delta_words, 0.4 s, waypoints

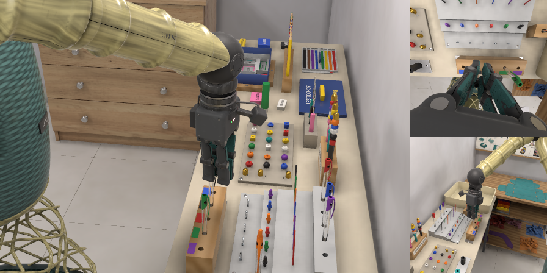R 22 606 867, 1 100 1, -41 1 -91, 9. Camera 744, 0 52 85, 100 0 0

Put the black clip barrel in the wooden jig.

R left 1 down 7 near 2 cw 7 open 13
